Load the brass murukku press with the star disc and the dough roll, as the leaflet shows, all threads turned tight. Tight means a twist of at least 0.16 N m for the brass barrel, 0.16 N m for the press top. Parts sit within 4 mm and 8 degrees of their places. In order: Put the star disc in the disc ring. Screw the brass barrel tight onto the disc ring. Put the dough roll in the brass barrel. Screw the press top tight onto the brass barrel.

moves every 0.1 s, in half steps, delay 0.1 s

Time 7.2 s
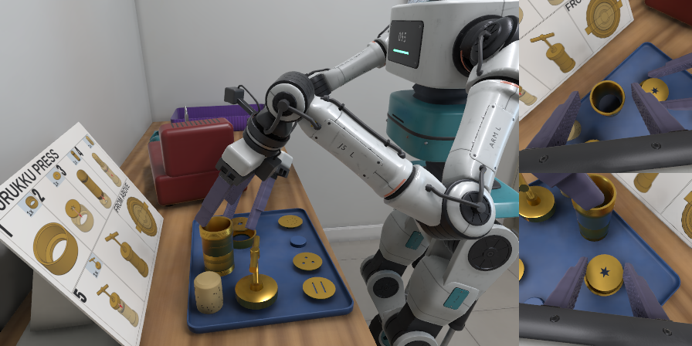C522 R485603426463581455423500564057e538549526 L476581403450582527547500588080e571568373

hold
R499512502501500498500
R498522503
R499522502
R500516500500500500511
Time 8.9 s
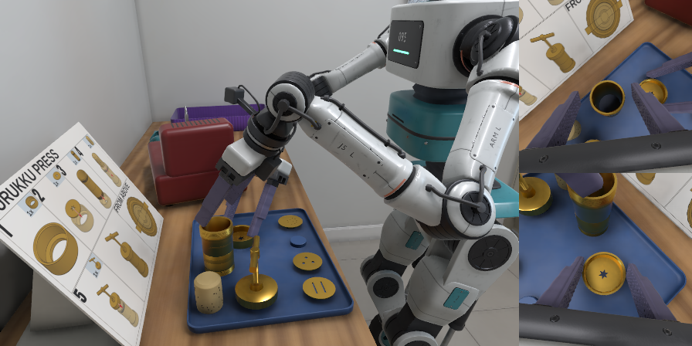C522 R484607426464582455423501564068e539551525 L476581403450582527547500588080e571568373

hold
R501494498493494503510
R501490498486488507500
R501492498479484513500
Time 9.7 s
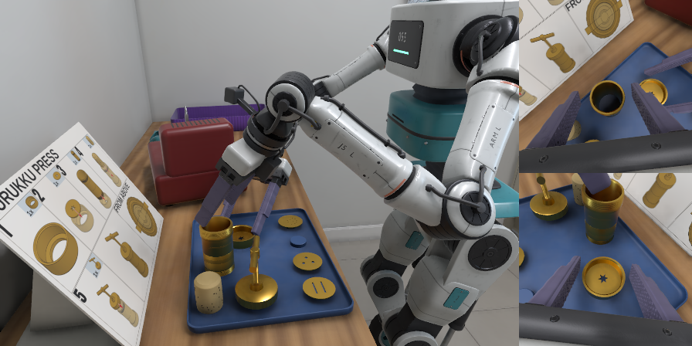C522 R485606425463563432413502549078e542558539 L476581403450582527547500588080e571568373

R501514498478488514500
R500520500488494511500
R502524501495498504500
R500516500
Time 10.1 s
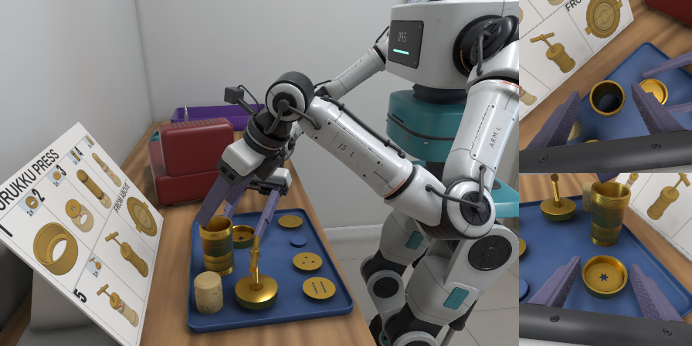C522 R485610425463553423410500543078e545562542 L476581403450582527547500588080e571568373

hold
hold
hold
L499500502493506493500
L499502502484512484500
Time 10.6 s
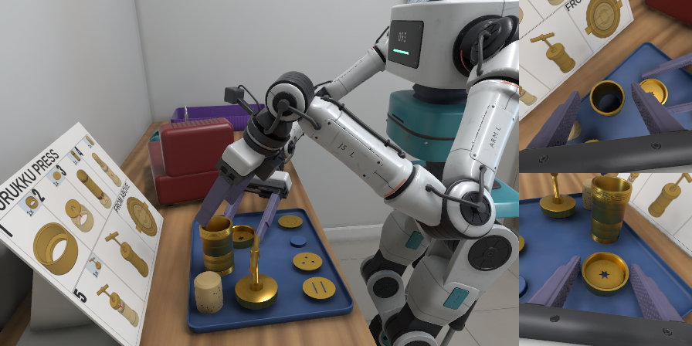C522 R485611425463553423410500543078e545562542 L476581403451583527548500588080e569567374

L497502501479516481500
L500502500479518478500
L500502500479518478500
L500502500481518478500
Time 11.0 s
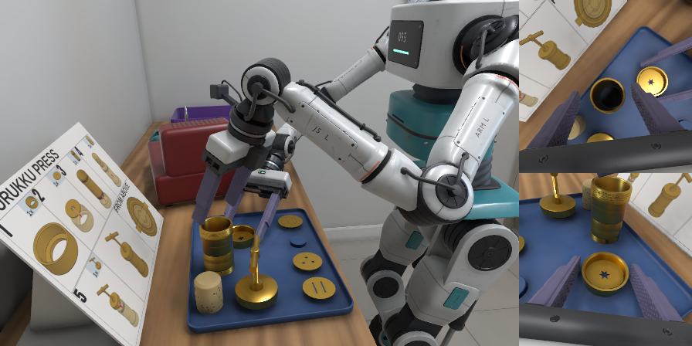C522 R485611425463553423410500543078e545562542 L476582403467593518559505581080e558559375

L499502502481518478500
L500502500482518476500
L502502501482518476500
L500502500484518477500
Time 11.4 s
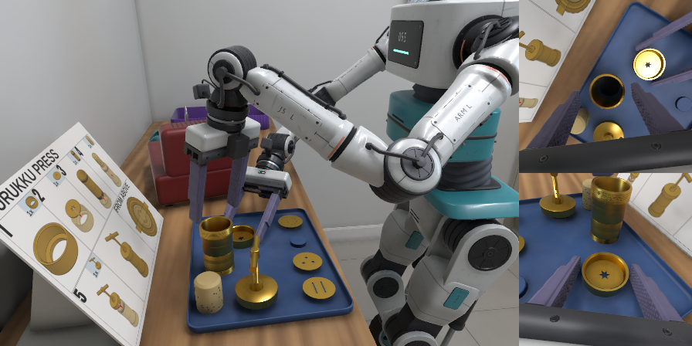C522 R485611425463553423410500543078e545562542 L476582403486599508571504571080e548551381

L500506500487516479500
L500512500491512484500
hold
hold
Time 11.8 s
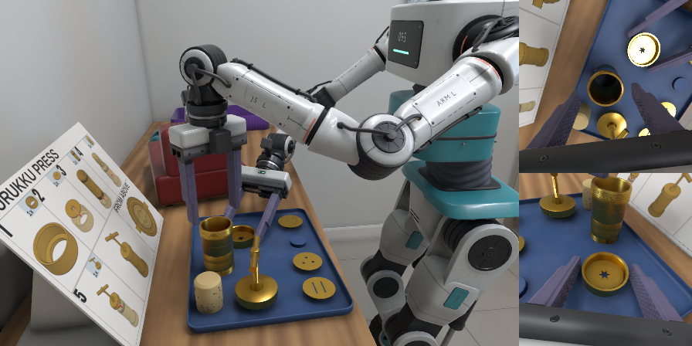C522 R485611425463553423410500543078e545562542 L476584403500600500578499563080e543546385

hold
L500528500
L498552499
L500554500
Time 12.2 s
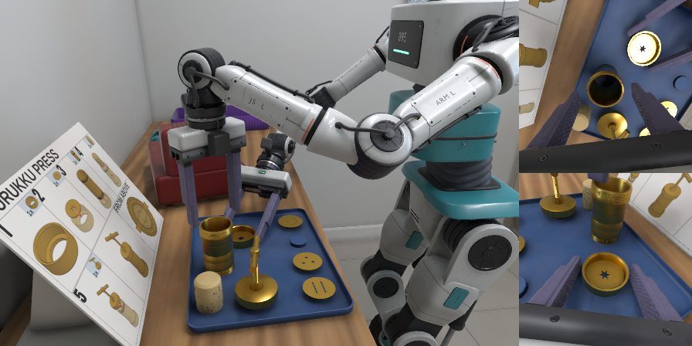C522 R485611425463553423410500543078e545562542 L476588403500600500578500563080e544548385

L500538500
L500520500e504504493
hold
hold
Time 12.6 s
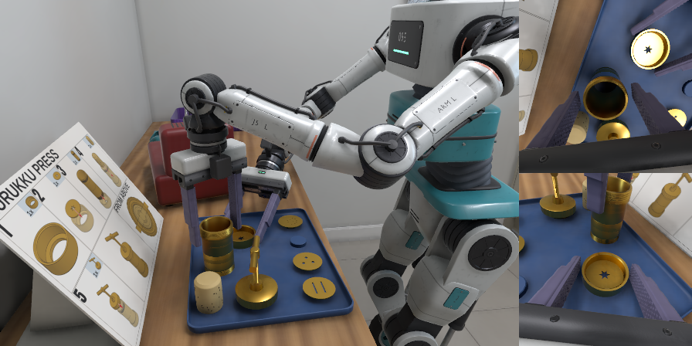C522 R485611425463553423410500543078e545562542 L476595403500600500578500563080e545550385

R500500500500500500460 L500498500499500502479
R500500500500500500460 L500500500
R500500500500500500460 L500502500500500500500
L500500500
